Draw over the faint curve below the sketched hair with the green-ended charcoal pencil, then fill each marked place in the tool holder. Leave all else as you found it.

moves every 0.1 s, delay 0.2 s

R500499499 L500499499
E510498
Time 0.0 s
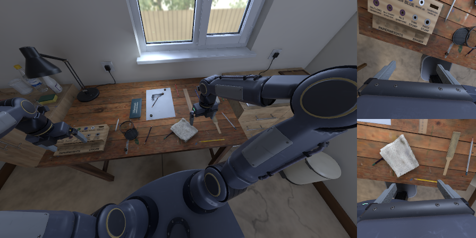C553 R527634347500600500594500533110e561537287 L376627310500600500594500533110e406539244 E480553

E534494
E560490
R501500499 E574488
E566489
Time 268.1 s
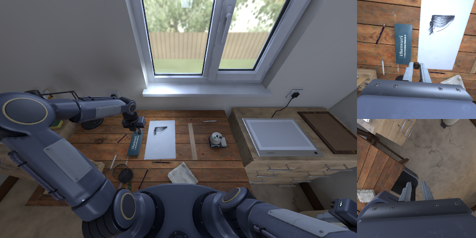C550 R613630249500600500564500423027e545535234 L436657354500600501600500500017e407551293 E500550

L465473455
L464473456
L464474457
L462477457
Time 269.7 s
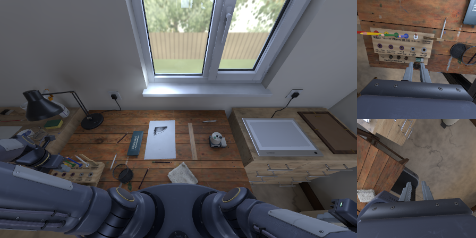C550 R613630249500600500564500423027e545535234 L357655298501600500600499500017e404544265 E500550

L446528483
L448527485500501501500
L452527487
L463525493
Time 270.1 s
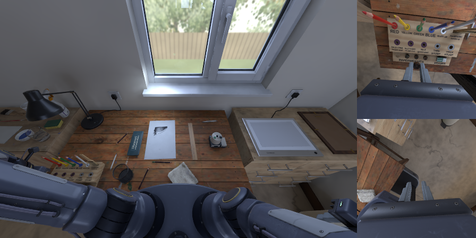C550 R613630249500600500564500423027e546535234 L334667291501600500600499500017e388557270 E500550

L477521500
L488514503
L495507502
L498502501
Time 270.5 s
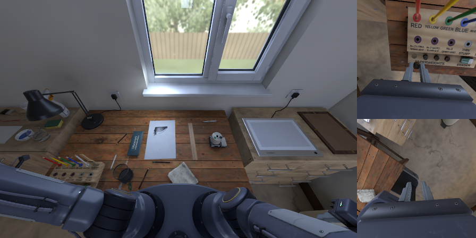C550 R613630249500600500564500423027e546535234 L317678287500600500600500499017e376571271 E500550

L499501501
hold
hold
hold
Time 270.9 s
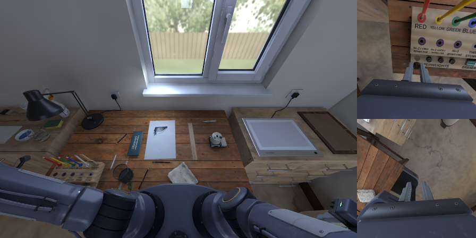C550 R613630249500600500564500423027e546535234 L315680288500600500600500499017e375574272 E500550

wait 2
L502499500
L502499501
hold
L501499500
hold
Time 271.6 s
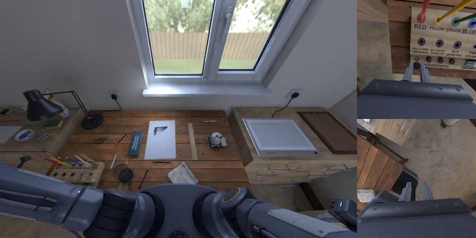C550 R613630249500600500564500423027e546535234 L315681288500600500600500499017e375573272 E500550

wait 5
L501511500504499500500
L502522500509499500500
L502523499511500500500
L501518500511500500500
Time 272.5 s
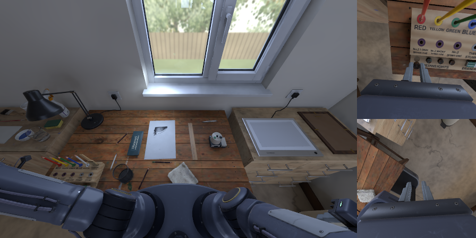C550 R613630249500600500564500423027e545535234 L315682288500600502600500500017e374574271 E500550

L501511501511500500500
L501507500510500500500
L501504499507500501500
L500502499
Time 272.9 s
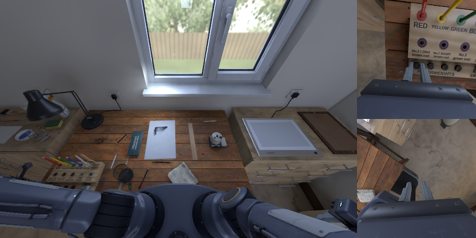C550 R613630249500600500564500423027e546535234 L316691288501598518600499500017e370579263 E500550

hold
L501500499
L501500498499500500500
L501500498497500500500
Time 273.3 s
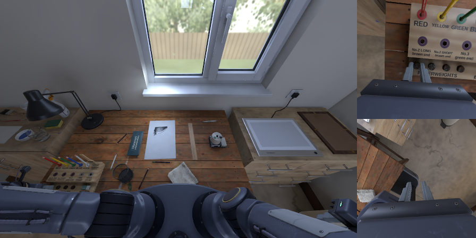C550 R613630249500600500564500423027e546535234 L316692288500597524600500500017e370580260 E500550

L501499500492500500500
L501500500487500500500
L501500501485500500500
L501501501486500500500
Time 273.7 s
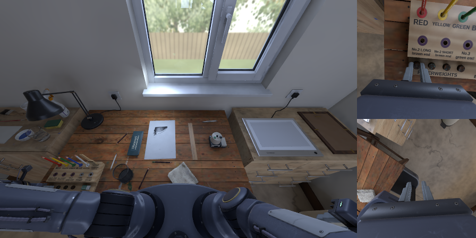C550 R613630249500600500564500423027e546535234 L316693288500598519600500500017e370580263 E500550

L501500501491500500500
L500499500
hold
hold
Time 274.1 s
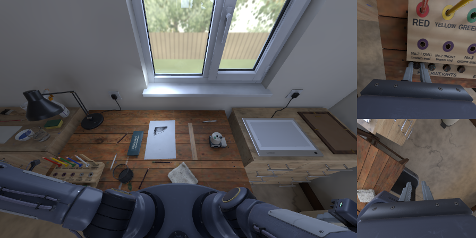C550 R613630249500600500564500423027e546535234 L316693288500600500600500500017e371581273 E500550

L501499500500500500510
L500499500500500500509
hold
hold
hold
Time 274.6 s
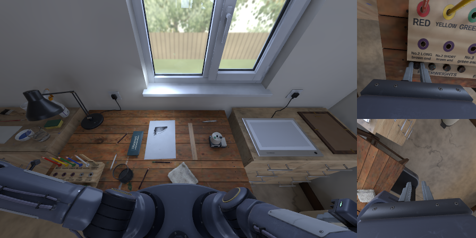C550 R613630249500600500564500423027e546535234 L316693288500600500600500500017e371581273 E500550

hold
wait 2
L502484497
L505468494499500500503
L514458489496500500500
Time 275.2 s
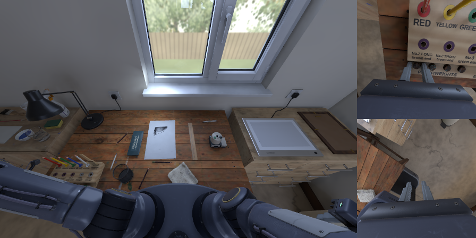C550 R613630249500600500564500423027e546535234 L316693288500600500600500500026e371581273 E500550

L525456486493500500505
L535456485490500500500
L542457486488500500507
L546456487487500500500
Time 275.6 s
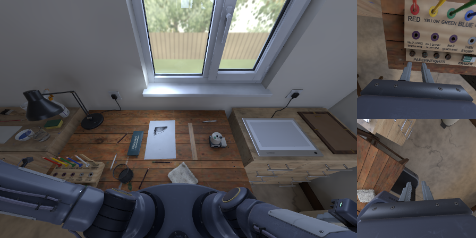C550 R613630249500600500564500423027e546535234 L321677284500600494600500500027e379568272 E500550

L546455487487500499500
L546455486486500499500
L546457487486500499504
L546464495486500499500
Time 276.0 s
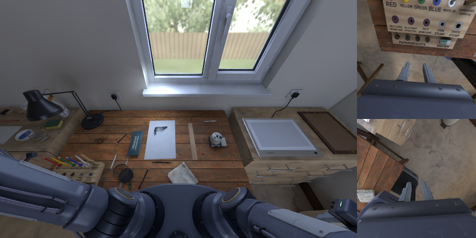C550 R613630249500600500564500423027e545535234 L339659278499597477600501499034e395551271 E500550

L546471504486500500500
L548481517486500500500
L548491528485500499500
L549497535485500499500
